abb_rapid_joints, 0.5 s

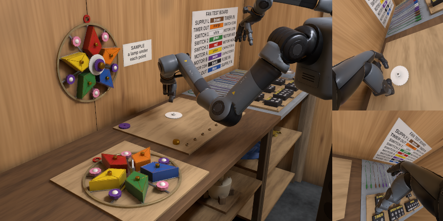R joints 97 38 -68 80 -112 83 -117, 605 53 343, 0 0 -100, 100 0 0, 96, tips 17 -13 122, 29 106 123, 6 107 125, -18 107 121. L joints 7 34 16 100 48 -80 -23, 548 447 96, 0 0 -100, -94 33 0, 18, tips 17 -22 108, 26 -70 109, 6 -44 75, -13 -40 66. Torso joints 674. Base. Camera -774 894 586, 89 -28 -36, -30 -95 0
T_ROB_R: MoveAbsJ [97.1,38.3,-68.2,80.0,-111.8,82.5,-117.4], vmax, fine, tool0;
T_ROB_R: g_MoveTo 96.0;
T_ROB_R: Set_thumb [16.8,-12.7,121.9];
T_ROB_R: Set_index [29.1,106.0,123.5];
T_ROB_R: Set_middle [5.6,107.0,124.6];
T_ROB_R: Set_ring [-18.0,106.8,121.1];
T_ROB_L: MoveAbsJ [7.2,33.8,15.9,100.3,48.2,-80.1,-23.0], vmax, fine, tool0;
T_ROB_L: g_MoveTo 18.0;
T_ROB_L: Set_thumb [17.1,-22.3,107.7];
T_ROB_L: Set_index [26.1,-70.0,109.0];
T_ROB_L: Set_middle [5.6,-43.7,74.6];
T_ROB_L: Set_ring [-13.1,-40.1,66.5];
Set_torso [674.5];
Set_base [0.0,0.0,0.0];

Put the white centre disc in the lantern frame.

T_ROB_R: MoveAbsJ [97.1,38.3,-68.2,79.9,-111.7,82.5,-117.5], vmax, fine, tool0;
T_ROB_L: MoveAbsJ [9.7,32.5,12.0,93.9,47.7,-75.8,-26.6], vmax, fine, tool0;
T_ROB_L: g_MoveTo 17.9;
T_ROB_L: Set_thumb [17.2,-22.2,107.7];
T_ROB_L: Set_index [25.6,-69.6,108.9];
T_ROB_L: Set_middle [5.6,-43.7,74.2];
T_ROB_L: Set_ring [-13.3,-40.2,65.8];
Set_base [0.0,0.1,0.0];
